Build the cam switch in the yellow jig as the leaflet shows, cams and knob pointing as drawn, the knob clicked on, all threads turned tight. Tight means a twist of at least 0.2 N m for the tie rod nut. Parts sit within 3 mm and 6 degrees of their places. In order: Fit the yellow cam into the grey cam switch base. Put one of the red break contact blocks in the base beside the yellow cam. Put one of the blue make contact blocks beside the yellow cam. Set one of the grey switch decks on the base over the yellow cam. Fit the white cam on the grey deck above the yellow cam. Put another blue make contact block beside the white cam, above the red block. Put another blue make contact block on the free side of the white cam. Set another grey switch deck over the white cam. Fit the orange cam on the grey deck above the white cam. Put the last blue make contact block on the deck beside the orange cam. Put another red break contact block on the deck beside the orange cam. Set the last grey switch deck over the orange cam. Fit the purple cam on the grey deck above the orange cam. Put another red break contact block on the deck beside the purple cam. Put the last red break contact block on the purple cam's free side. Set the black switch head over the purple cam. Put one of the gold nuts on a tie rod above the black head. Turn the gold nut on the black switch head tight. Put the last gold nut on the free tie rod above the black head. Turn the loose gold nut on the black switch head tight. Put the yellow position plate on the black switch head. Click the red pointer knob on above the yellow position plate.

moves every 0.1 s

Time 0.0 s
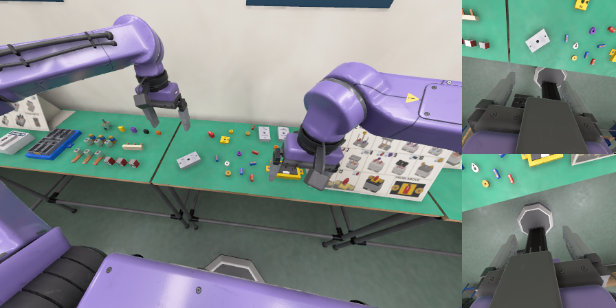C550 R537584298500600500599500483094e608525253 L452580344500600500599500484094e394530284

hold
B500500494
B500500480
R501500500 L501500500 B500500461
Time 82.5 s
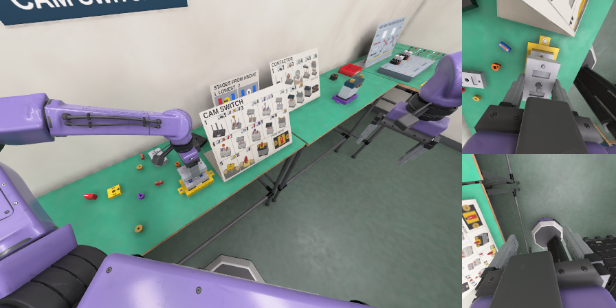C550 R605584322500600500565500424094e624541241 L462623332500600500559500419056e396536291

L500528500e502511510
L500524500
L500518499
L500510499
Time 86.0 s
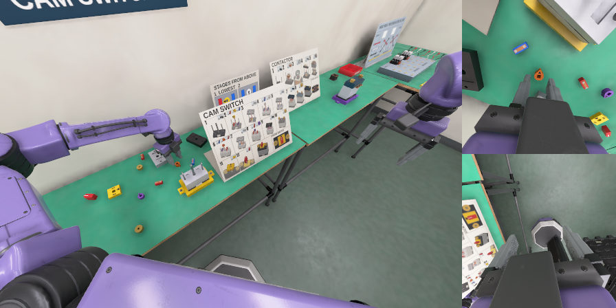C550 R605585322500600500565500424094e624541241 L437637354500600500450500413035e386557293

L500518499
L500523499500498500500
L500520500
L500513500
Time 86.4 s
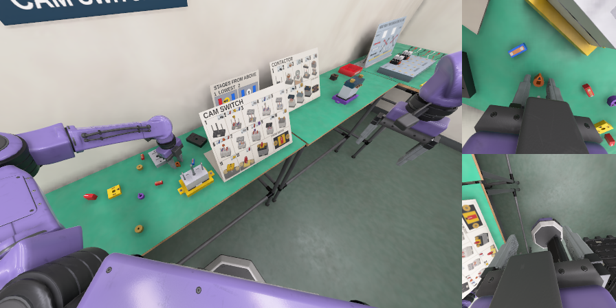C550 R605585322500600500565500424094e624541241 L437644354500600500451500413035e387558294

hold
hold
hold
L500500500500500500465
hold
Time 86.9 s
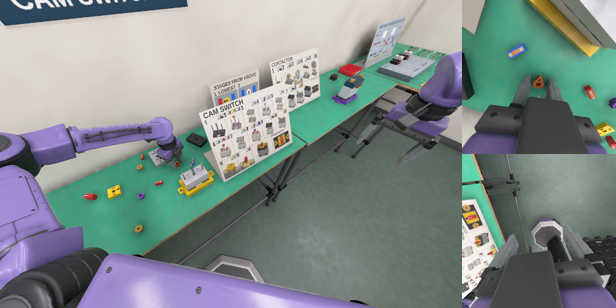C550 R605585322500600500565500424094e624541241 L437645354500600500452500413035e387559295

hold
hold
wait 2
L500488500
L501475499500498500500
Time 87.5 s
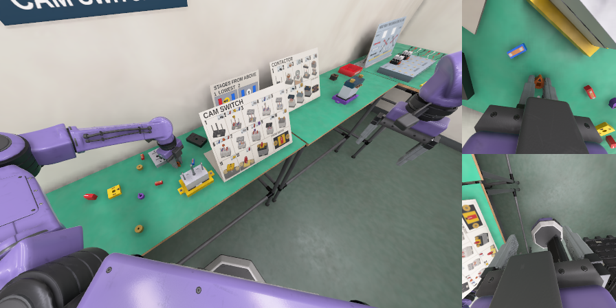C550 R605585322500600500565500424094e624541241 L437645354500600500452500413020e387559294

L506457494500491500500e495488490
L513445488500482500500e496481488
L524440478500468500500e500475489
L534442470500457500500
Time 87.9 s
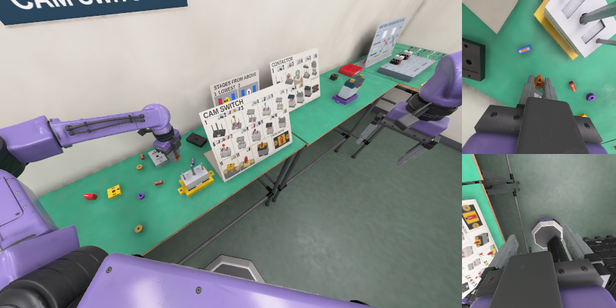C550 R605584322500600500565500424094e624541241 L441628350500600501469501405020e385553290

L542450462499449500500
L545457459499446500500
L543468461499446500500e520461494
L537479467499450500500
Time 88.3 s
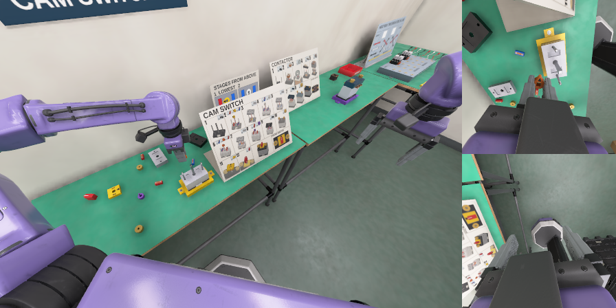C550 R605585322500600500565500424094e624541241 L455612338500600501529501404020e390539288

L525494477499464499500
L514505487499479499500
L506508494499491499500
hold
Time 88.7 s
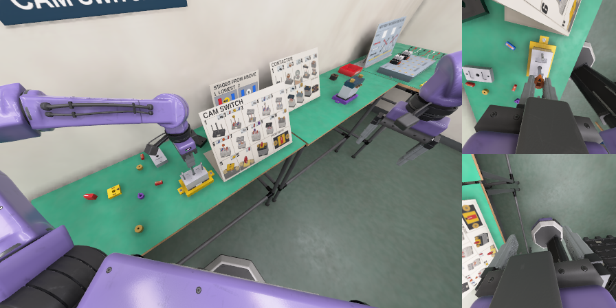C550 R605584322500600500565500424094e624541241 L462611332500600500557500418020e394534288

hold
hold
L500500500
hold
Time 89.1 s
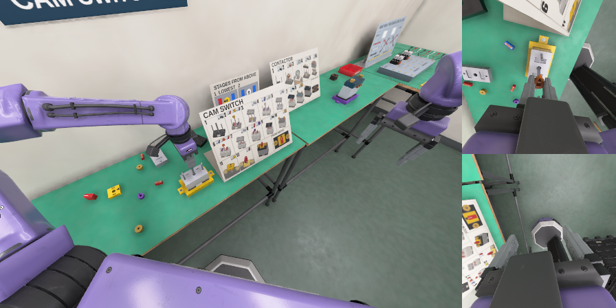C550 R605584322500600500565500424094e624541241 L462612331500600500559500419020e394534288

hold
hold
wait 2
L500502500
L500503500
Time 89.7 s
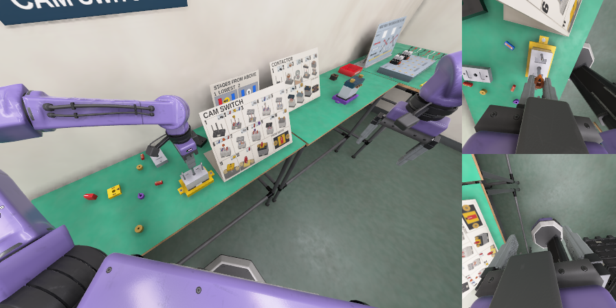C550 R605584322500600500565500424094e624541241 L462612332500600500559500419020e394534288

L499505500
L499505500
L500505500
L500504500
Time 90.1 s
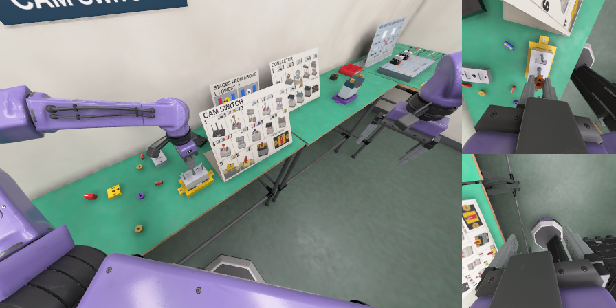C550 R605584322500600500565500424094e624541241 L462614332500600500559500419020e394534288

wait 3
L500500500
hold
hold
L500510500
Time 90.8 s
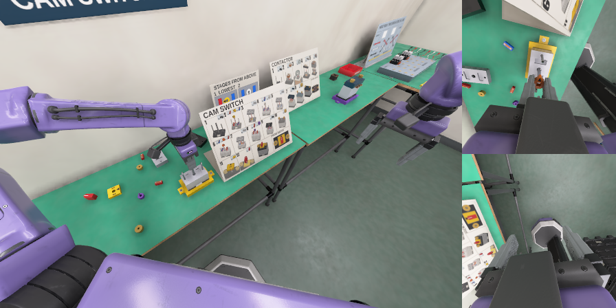C550 R605584322500600500565500424094e624541241 L462615332500600500559500419020e395534288

L500521500
L500531500e502511511
L500533500e502512512
L500529500e501511510
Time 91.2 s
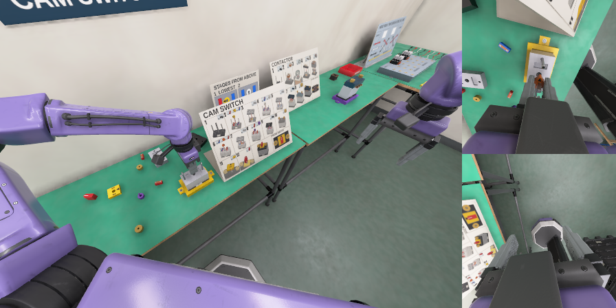C550 R605584322500600500565500424094e624541241 L462623331500600500558500419020e395537292

L499521500e501507507
L499512500e501504504
L500505500e500502502
hold
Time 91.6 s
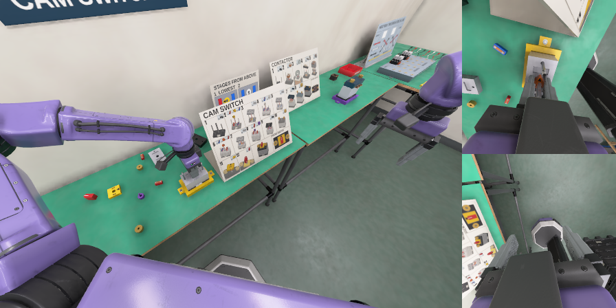C550 R605584322500600500565500424094e624541241 L462629332500600500559500419020e396539294

hold
hold
hold
L500500500500500500510
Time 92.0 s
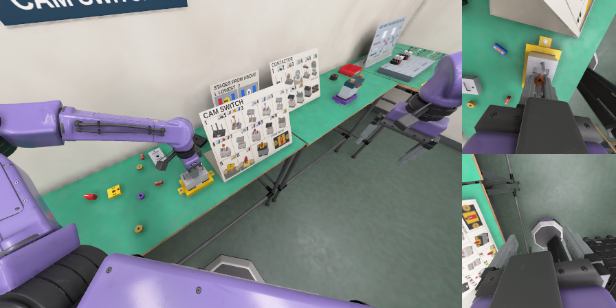C550 R605585322500600500565500424094e624541241 L462629331500600500559500419020e396539294

hold
hold
hold
L500494500
L500483500
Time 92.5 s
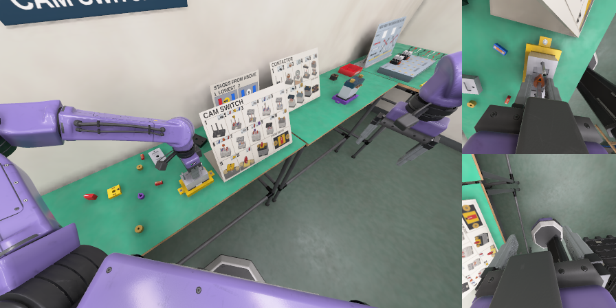C550 R605585322500600500565500424094e624541241 L462628332500600500558500419030e396539293

L500468500
L500453500e495486484
L498450504500502500500e496487485
L496457511500506500500e498492490
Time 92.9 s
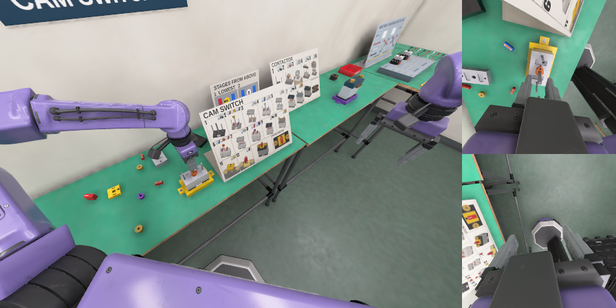C550 R605585322500600500565500424094e624541241 L462615332501600500558500419030e394535289

L493478523500511501513e502500502
L490503538500515501500e505511514
L487526547500518500500
L485543551500520500500
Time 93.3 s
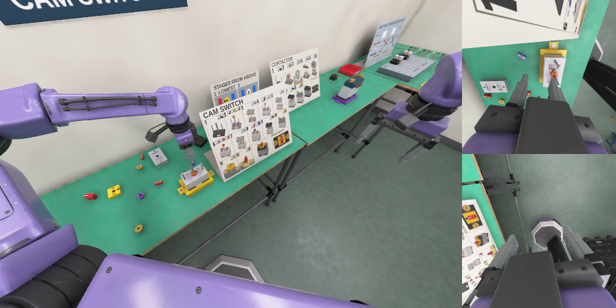C550 R605584322500600500565500424094e624541241 L459613343500600500545500411043e396537292

L486552546500520500500
L489556536501520500500
L493551523501518500500e506527519
L496540512501515500500e502523513
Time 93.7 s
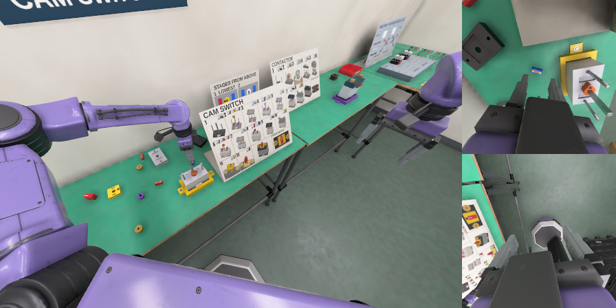C550 R605584322500600500565500424094e624541240 L455632356500600499521499402043e399547301

L498526505501510500500
L499513501501506500500
hold
hold
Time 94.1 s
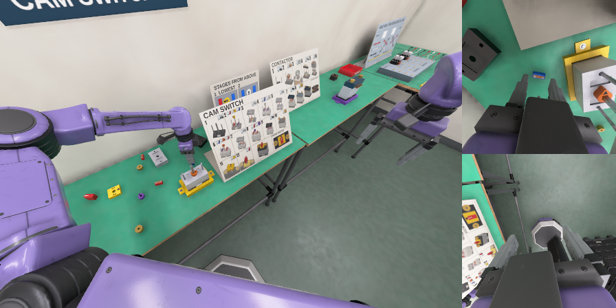C550 R605585322500600500565500424094e624541241 L455637357500600500513500401043e399551303

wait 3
L500500500
hold
hold
L500509500
L500517500
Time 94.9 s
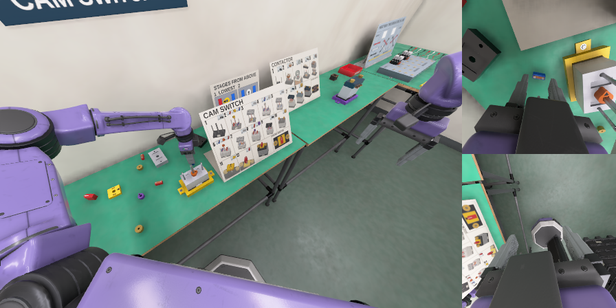C550 R605585322500600500565500424094e624541241 L455639357500600500513500401043e399551303

L499522500500501500500
L499519500
L499512500
hold
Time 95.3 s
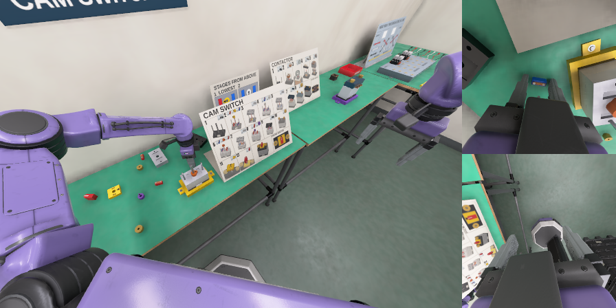C550 R605585322500600500565500424094e624541241 L455644357500600500513500401043e400553304

hold
hold
L500500500500500500460
L500500500500500500460
L500500500500500500460
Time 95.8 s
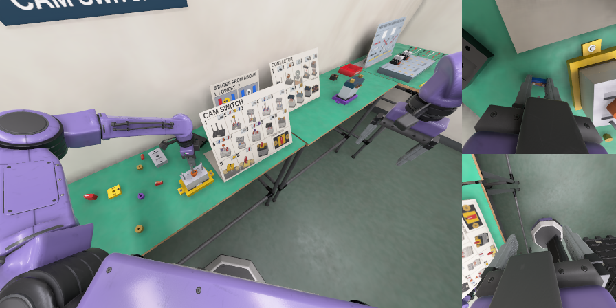C550 R605585322500600500565500424094e624541241 L455645357500600500512500401029e400554304

hold
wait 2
L500488500
L500473499500499500500
L501452493500496500500e491481486
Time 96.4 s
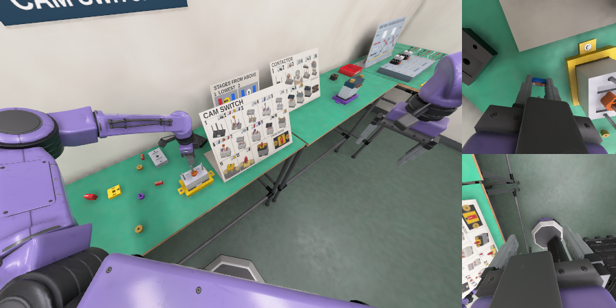C550 R605585322500600500565500424094e624541240 L455639357500600500513500401029e400552303

L502439483500491500500e487475479
L504433469500485500500e484471472
L505435456499480500500e484469468
L506444447499477500500e484471465
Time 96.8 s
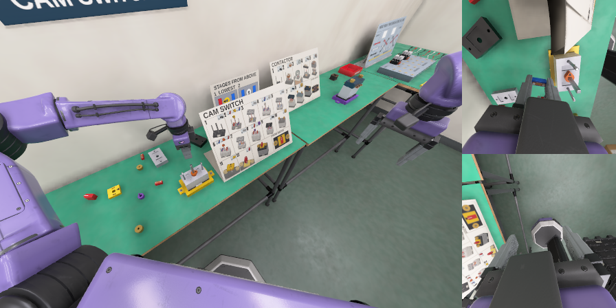C550 R605585322500600500565500424094e624541241 L456617347500600501531501405029e395543295

L506456444499476500500e485475466
L505479450499476501500e489484474
L504503460498478500500
L502531474498485500500
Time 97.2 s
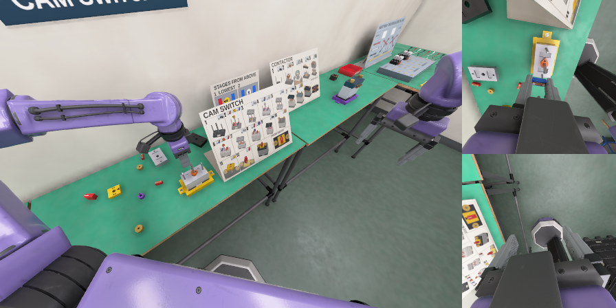C550 R605584322500600500565500424094e624541241 L458610332500600501553501415029e390536286

L500547487499492500500
L499548495
L500537498
L500521499
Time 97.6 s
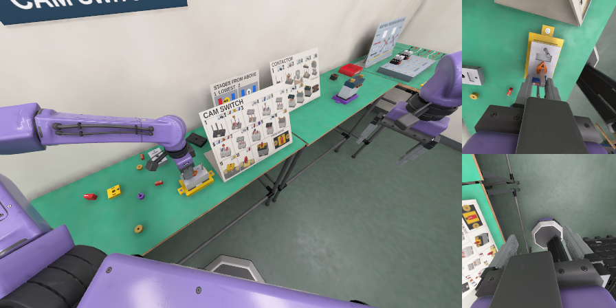C550 R605584322500600500565500424094e624541240 L458626328500600500559500419029e391539288

hold
hold
hold
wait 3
L500501500e498504501
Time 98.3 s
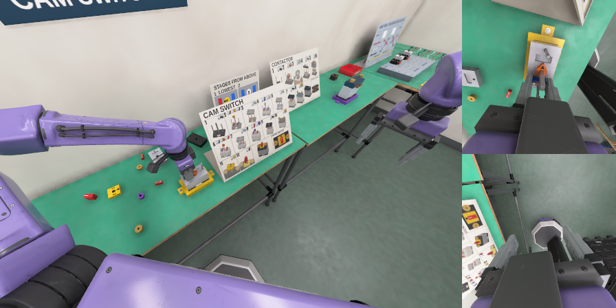C550 R605584322500600500565500424094e624541241 L458627328500600500558500419029e391540289

L500503500
L500504500500501500500
L500505499
L500505499
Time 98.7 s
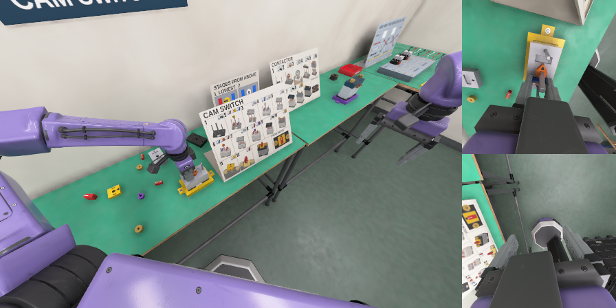C550 R605584322500600500565500424094e624541241 L458628328500600500558500418029e391541289

L500505499
L500504500
hold
hold
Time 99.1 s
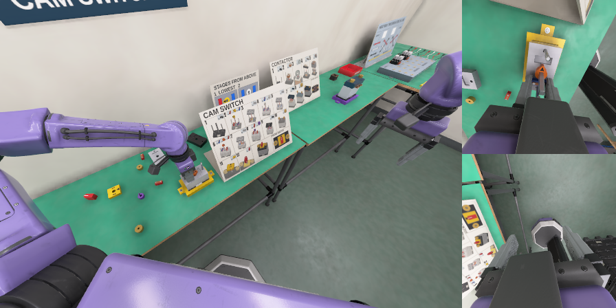C550 R605584322500600500565500424094e624541241 L458629328500600500558500418029e391541290

L500501500500500500510
L500498500500500500509
L500488500
L500475500
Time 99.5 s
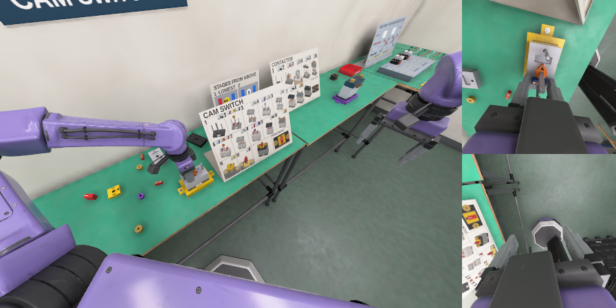C550 R605585322500600500565500424094e624541240 L458627328500600500558500418038e391541289

L500462500
L498456500500499500500e495488484
L491462500500492500500e491493483
L479476501499484500500
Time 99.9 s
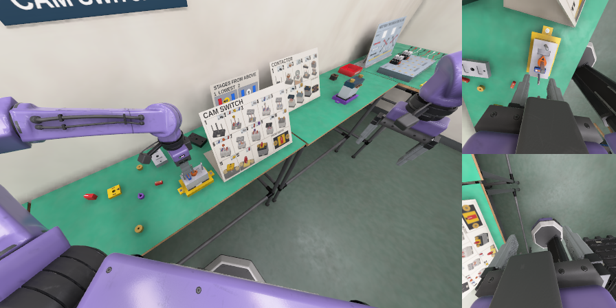C550 R605585322500600500565500424094e624541241 L457615328500600501560500420038e389537284

L461497502499470500500
L445515502499458500505e466530471
L436529502500450500500e457557469
L436538501500447500500e457582469
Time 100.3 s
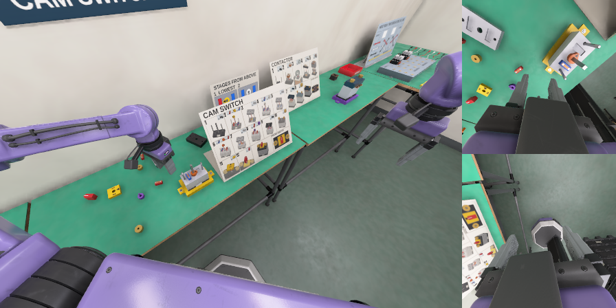C550 R605585322500600500565500424094e624541241 L438619329501600500591499459043e378546275

L445546501500446501500e466585471
L456549501500446501500
L472543500500453501500
L485532500500463501500
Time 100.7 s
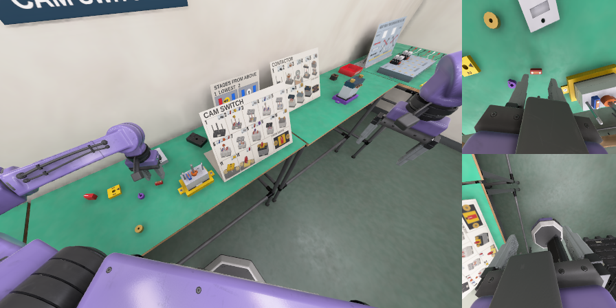C550 R606584322500600500565500424094e624541241 L425632330501600500599499512043e369571266

L494519499500478501500
L498509500
L499503500
hold
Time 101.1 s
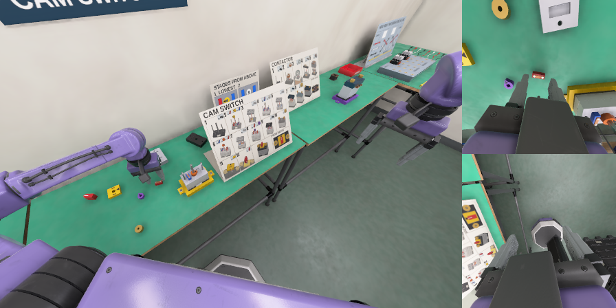C550 R605584322500600500565500424094e624541241 L423637329500600500595500531043e369573266

hold
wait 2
L500508500
L500517500
L499521500
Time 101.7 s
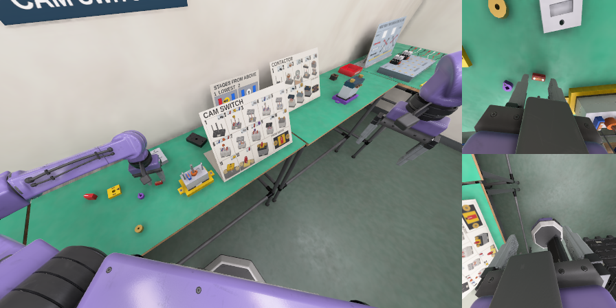C550 R605584322500600500565500424094e624541241 L423641329500600500595500530043e369572266

L499518500
L499512500500501500500
L500506500
hold
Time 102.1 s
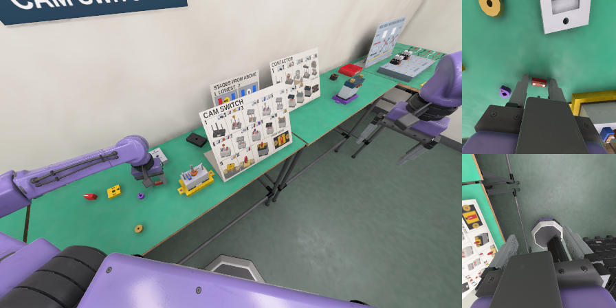C550 R605584322500600500565500424094e624541241 L423645330500600500595500530043e369571267

hold
hold
L500499500500500500460
L500499500500500500460
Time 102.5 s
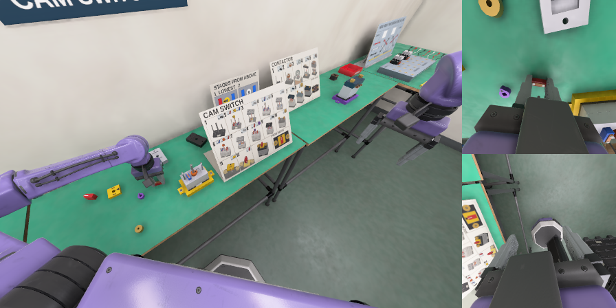C550 R605584322500600500565500424094e624541241 L423644330500600500596500530029e369571267

L500500500500500500471
L500500500
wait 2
L500489500
L502476500500501500500
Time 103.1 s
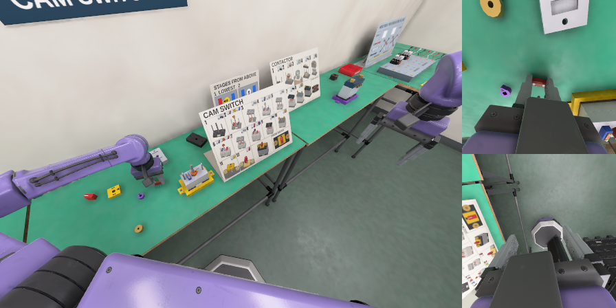C550 R605584322500600500565500424094e624541241 L423643330500600500596500530029e369571267

L509457501500506500500
L520445502500514500500
L534441504500528500500e513452522
L547444505499540500500e522442531
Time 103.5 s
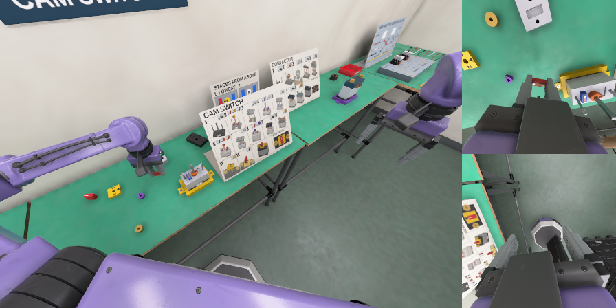C550 R605584322500600500565500424094e624541241 L430625331500600501600500509029e371564270

L558451506499548500500
L564457507499551500500
L568465508500552499500
L568475508500551499500e544469539
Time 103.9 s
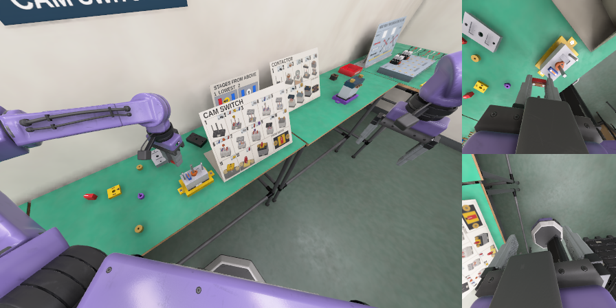C550 R605584322500600500565500424094e624541241 L452610333499600500588501452029e383544282

L559494507500547499500e538486537
L547514505500540499500
L529536504500526499500
L515548503500514499500
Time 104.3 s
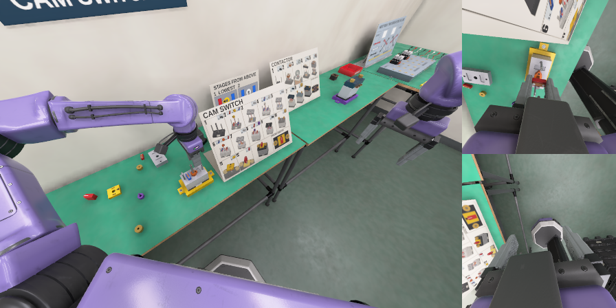C550 R605585322500600500565500424094e623541241 L467616335499600500560500420029e395541294

L505546502
L501535501e501516510
L500520500e499511505
L500510500
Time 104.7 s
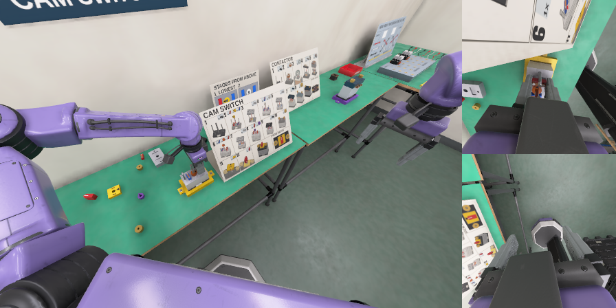C550 R605584322500600500565500424094e624541241 L468626335500600500557500418029e397546298

L500503500
hold
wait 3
L499501500
L498502499500499500500
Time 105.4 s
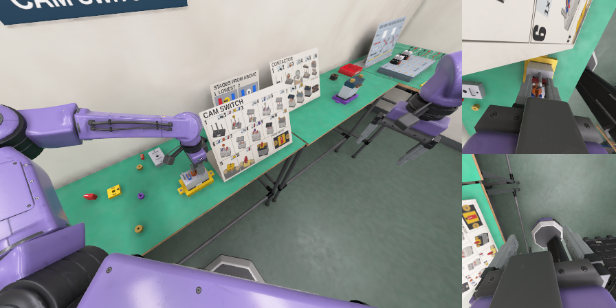C550 R605584322500600500565500424094e624541241 L467627335500600500558500418029e397546299

L498504499
L498505499
L499505500
L500505500
